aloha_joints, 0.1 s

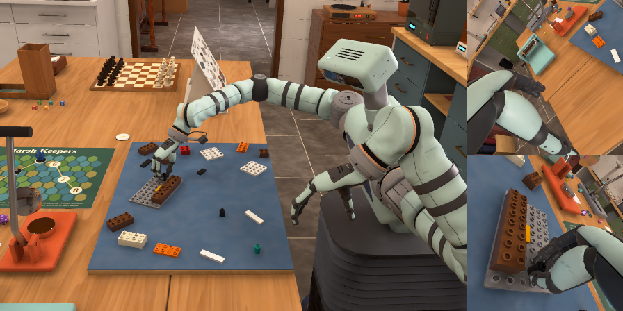R joints 102 56 -79 77 103 -51 22, 712 -123 41, 5 5 -100, 80 60 7, 7, tips 13 29 104, 20 50 105, 5 48 105. L joints -24 94 98 113 151 -129 74, 369 422 303, 0 0 -100, -100 0 0, 81, tips 13 10 103, 18 -89 104, 3 -90 105. Torso joints 95. Base. Camera 566 1036 775, -5 -87 -50, -100 4 3
[-0.411, 1.647, 1.702, 1.972, 2.627, -2.259, 1.294, 1.00, 0.013, 0.010, 0.103, 0.018, -0.089, 0.104, 0.003, -0.090, 0.105, 1.788, 0.979, -1.371, 1.346, 1.799, -0.893, 0.391, 0.09, 0.013, 0.029, 0.104, 0.020, 0.050, 0.105, 0.005, 0.048, 0.105, 0.095, 0.000, 0.000, 0.000]

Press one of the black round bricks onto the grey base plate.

[-0.412, 1.648, 1.704, 1.972, 2.628, -2.261, 1.295, 1.00, 0.013, 0.010, 0.103, 0.018, -0.089, 0.104, 0.003, -0.090, 0.105, 1.788, 0.978, -1.370, 1.345, 1.800, -0.895, 0.390, 0.10, 0.013, 0.028, 0.104, 0.020, 0.052, 0.105, 0.005, 0.049, 0.105, 0.095, 0.000, 0.000, 0.000]
